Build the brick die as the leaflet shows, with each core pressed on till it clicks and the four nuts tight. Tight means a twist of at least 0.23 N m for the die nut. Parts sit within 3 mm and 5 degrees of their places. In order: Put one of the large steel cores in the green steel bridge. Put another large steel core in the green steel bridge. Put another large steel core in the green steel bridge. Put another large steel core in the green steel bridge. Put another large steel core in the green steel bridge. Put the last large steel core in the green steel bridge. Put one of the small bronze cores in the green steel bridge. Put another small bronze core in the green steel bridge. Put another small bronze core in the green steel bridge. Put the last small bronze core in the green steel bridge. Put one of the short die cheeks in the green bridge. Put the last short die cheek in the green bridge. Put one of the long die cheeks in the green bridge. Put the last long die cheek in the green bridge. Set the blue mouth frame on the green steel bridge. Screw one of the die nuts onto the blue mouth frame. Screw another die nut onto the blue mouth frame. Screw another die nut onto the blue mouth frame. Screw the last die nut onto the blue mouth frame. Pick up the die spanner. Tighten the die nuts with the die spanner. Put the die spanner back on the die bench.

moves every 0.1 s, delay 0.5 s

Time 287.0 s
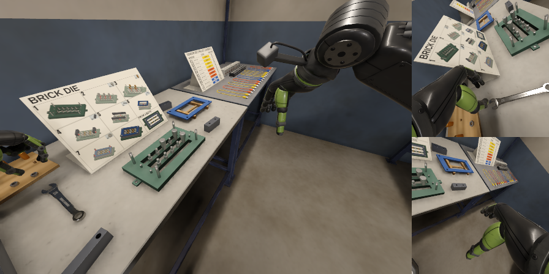C538 R546552340500600500500500600096t515488623i521606624m504606625r487607622l472604602e611534288 L371578316501600501469501405034t515478624i524428625m507428625r490460566l478461559e368555223

L442503478
L446508480499498501500
L459519484
L473529490499498501500
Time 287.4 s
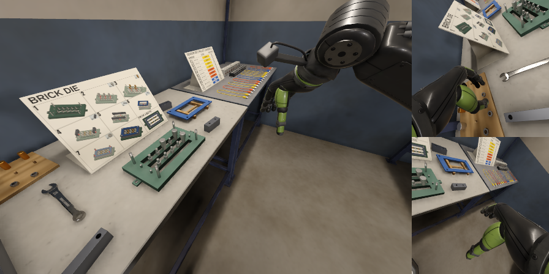C538 R546552340500600500500500600096t515488623i521606624m504606625r487607622l472604602e612534288 L345578306502600501473501404034t515478624i524428625m507428625r490460566l478461559e368554223

L486528495
L496521498
L501511499
L502503499500500501500
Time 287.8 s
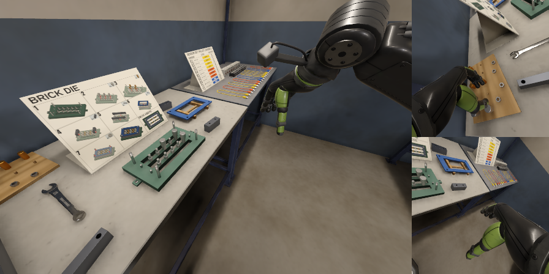C538 R546552340500600500500500600096t515488623i521606624m504606625r487607622l472604602e612534288 L320581297502600501476501403034t515478624i524428625m507428625r490460566l478461559e367553233

hold
L501498500
L501499500t500502500i500498500m500498500
L501503501
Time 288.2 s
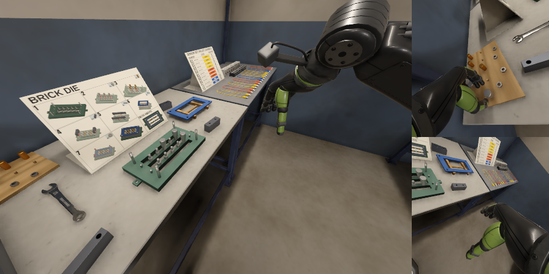C538 R546552340500600500500500600096t515488623i521606624m504606625r487607622l472604602e612534288 L315592295501600500477500403034t515478624i524428625m507428625r490460566l478461559e367554233

L502508501
L502510501
L501510500501500501500
L501507500
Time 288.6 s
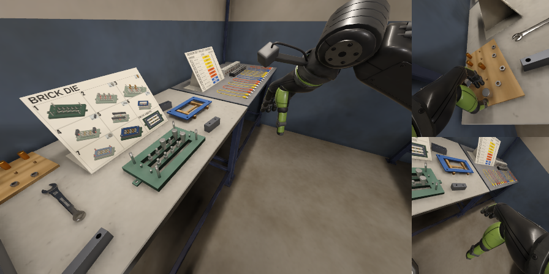C538 R546552340500600500500500600096t515488623i521606624m504606625r487607622l472604602e612534288 L315592295500600500477500403035t515478624i524428625m507428625r490460566l478461559e367554232

L501504499
L501501499
hold
hold
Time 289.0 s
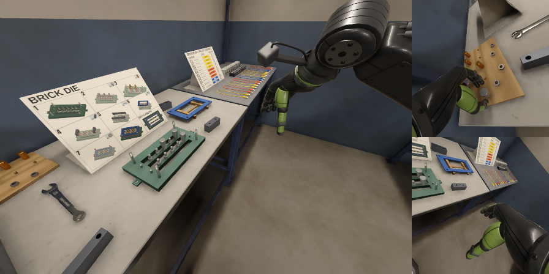C538 R546552340500600500500500600096t515488623i521606624m504606625r487607622l472604602e612534288 L315597296500600500477500403038t515480624i524426625m507426625r490460566l478461559e367554231

hold
hold
L503499500
hold
L502498500
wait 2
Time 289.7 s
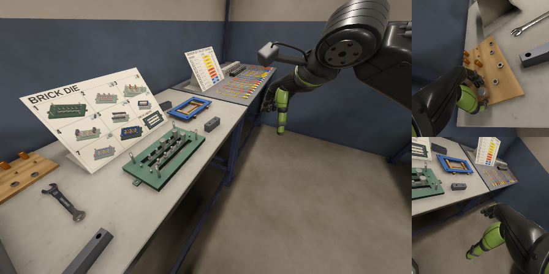C538 R546552340500600500500500600096t515488623i521606624m504606625r487607622l472604602e612534288 L315599296500600501477501403038t515480624i524426625m507426625r490460566l478461559e367554231

Lt500496501i500505500m500505500
hold
Lt500496500i500505500m500505500
Lt500495500i500505500m500505500
Lt500495500i500505500m500505500
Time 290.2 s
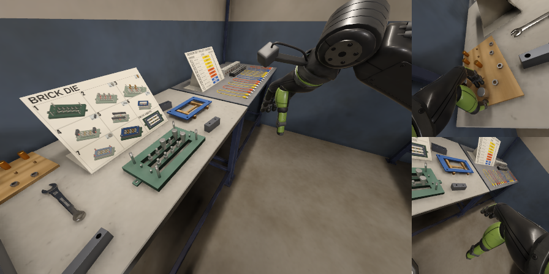C538 R546552340500600500500500600096t515488623i521606624m504606625r487607622l472604602e612534288 L315598296500600501477500403038t515480624i524426625m507426625r490460566l478461559e367554230

Lt500496500i500505500m500505500
Li500505500m500505500
Lt500501500i500505500m500505500
Lt500499500i500501500m500501500
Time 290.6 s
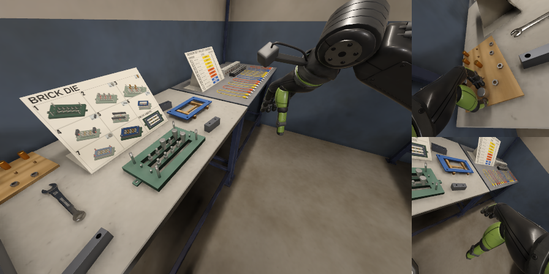C538 R546552340500600500500500600096t515488623i521606624m504606625r487607622l472604602e612534288 L315598296500600501477501403027t515475624i524433625m507433625r490460566l478461559e367554230

Lt501490498i499502499m499503499r500500499
Lt502482495i499505498m499505497r500500497l501500497
Lt502477493i498509497m499509496
Lt502480494r500500497
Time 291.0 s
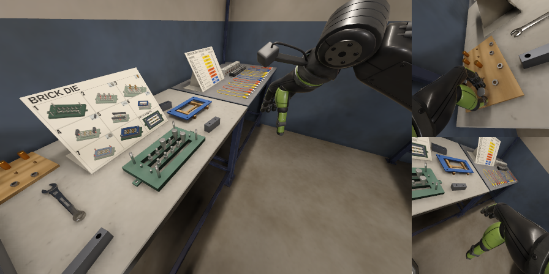C538 R546552340500600500500500600096t515488623i521606624m504606625r487607622l472604602e612534288 L315598296500600501477501403020t515473625i524438626m507438626r490460566l478461559e367554230

L501496500i498511497m500511496r500500497l501500498
L501493500l500500498
L501484500r499500497l500500498
L502473500t501480493r499500497l500500498
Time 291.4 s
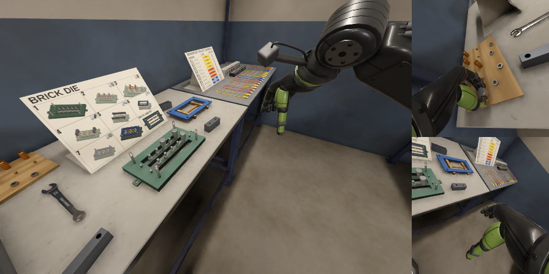C538 R546552340500600500500500600096t515488623i521606624m504606625r487607622l472604602e612534288 L315598296500600501477501403017t515470624i524438625m506438625r491460564l479461557e367554230

L511459504500501499500
L521449509500502499500r500499497l500499498
Re499499501 L538458516500502500500e500502494
L553475522500502501500
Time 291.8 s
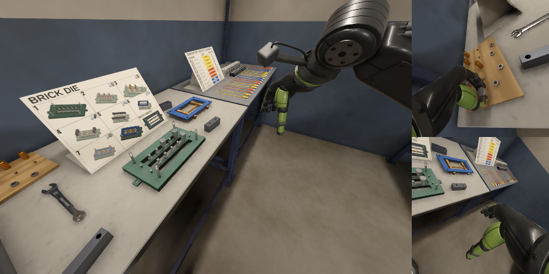C538 R546552340500600500500500600096t515488623i521606624m504606625r487607622l472604602e612534288 L315595296500600501477501403017t515470624i524439626m506438626r490460561l479461555e367554231

L561489524500502500500r500499499l500499499
L564496525500502499500
L564499526500502499500
L564500527500503499500r500498499
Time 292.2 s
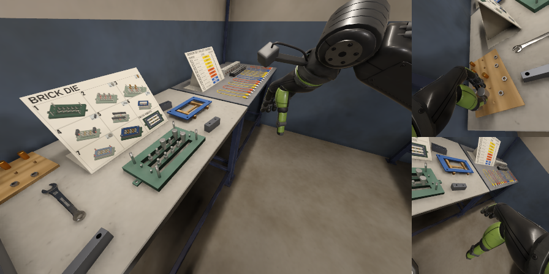C539 R546552340500600500500500600096t515488623i521606624m504606625r487607622l472604602e612534288 L324578300500600501475501403017t515470624i524439626m506438626r490459557l478460552e367554230

L565500527500503499500
L564499526500502499500
L565499526500502499500
L565498527501503500500
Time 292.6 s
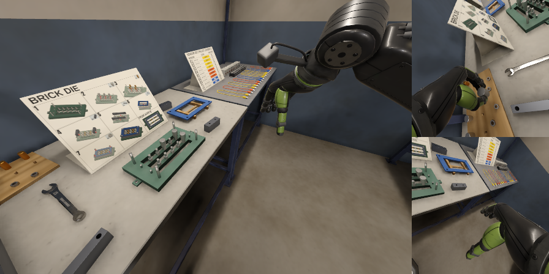C538 R546552340500600500500500600096t515488623i521606624m504606625r487607622l472604602e612534288 L351575311499600500472500404017t515470624i524439626m506438626r490458556l478459551e368554224

L564498526501503500500
L563499525500502499500
L564499526500502499500
L564498526500502500500e509495546
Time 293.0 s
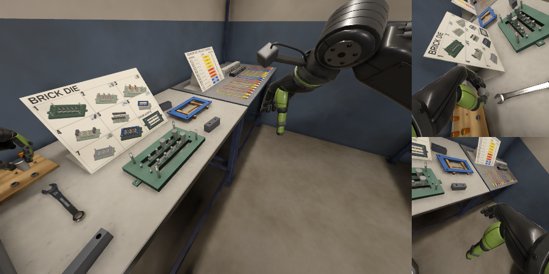C538 R546552340500600500500500600096t515488623i521606624m504606625r487607622l472604602e612534288 L379575322500600500469500405017t515470624i524439626m506438626r490457556l478459551e367553231

L565498525500502500500e513493550
L564498525501502500500e517492550
L563499524501503500500
L563498525
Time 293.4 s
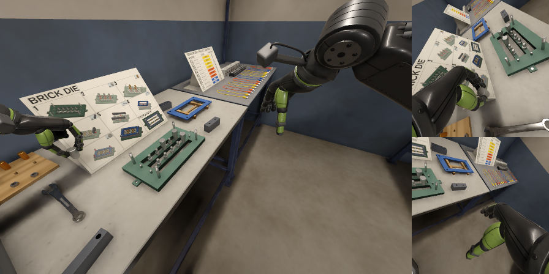C539 R546552340500600500500500600096t515488623i521606624m504606625r487607622l472604602e611534288 L406575334500600500465500406017t515470624i524439626m506438626r490457556l478459551e368553248

L563500525500502500500
L562502524500503500500
L553511520e533498537
L541520515501501500500e526503526
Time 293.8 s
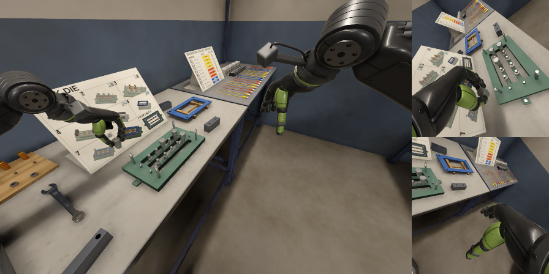C539 R546552340500600500500500600096t515488623i521606624m504606625r487607622l472604602e611534288 L434575346500600500462500408017t515470624i524439626m506438626r490457556l478459551e375550270

L523522508t501481494i498510496m500511495e513509513
L506521502e504510504
L499512500e498507499
L498504499e497502498
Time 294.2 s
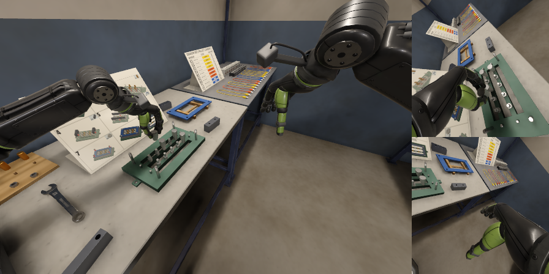C539 R546553340500600499500501600096t515488623i521606624m504606625r487607622l472604602e611534288 L460578356499600499459499409017t515470624i524439626m506438626r490457556l478459551e390548291

hold
hold
hold
hold
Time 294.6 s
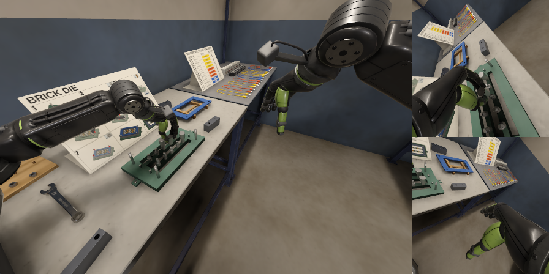C539 R546552340500600499500501600096t515488623i521606624m504606625r487607622l472604602e611533288 L466586359499600500458499409017t515470624i524439625m507438626r490457556l478459551e394551294

L499498499
L498498498
hold
hold
hold
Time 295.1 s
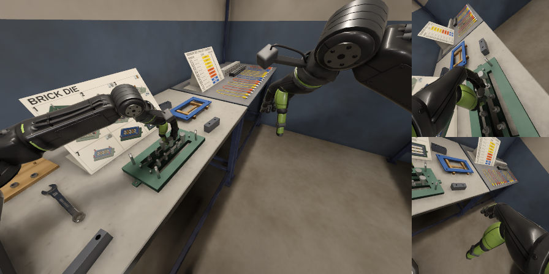C539 R546553340500600499500501600096t515488623i521606624m504606625r487607622l472604602e611534288 L466587359500600500458500409017t515471624i524439625m507438626r490457556l478459551e393552294

L501502499502500500500
L501506498503500500500
L501507498
L500507499
L500508499
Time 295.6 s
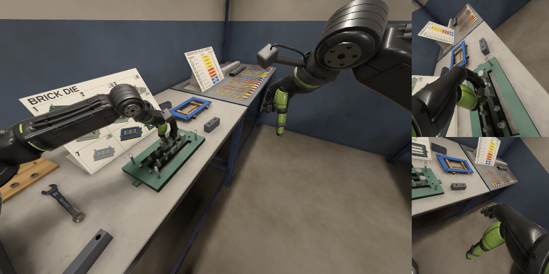C539 R546553340500600500500500600096t515488623i521606624m504606625r487607622l472604602e611534288 L466587358500600500459500409017t515471624i524439625m507438626r490457556l478459551e393551294

L500509499
L500509499
L500509499
L500508499
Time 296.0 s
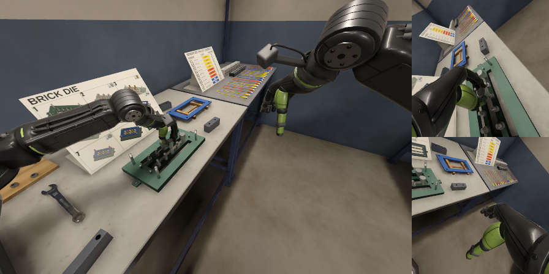C539 R546553340500600500500500600096t515488623i521606624m504606625r487607622l472604602e611534288 L466590358500600503459502409017t515471624i524439625m507438626r490457556l478459551e392553293

L499511499500500500500
L499511499
hold
L500506499
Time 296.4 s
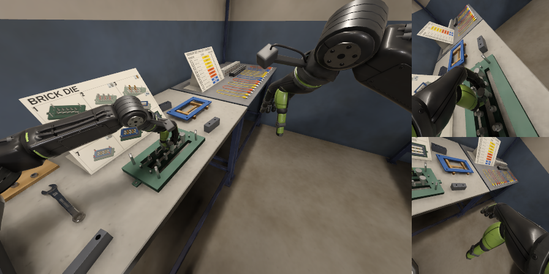C539 R546553340500600500500500600096t515488623i521606624m504606625r487607622l472604602e611534288 L466594358500600503459502409017t514471624i524439625m507438625r490457556l478459551e392555293

L500502499
L500499499
L500498499
L500497499
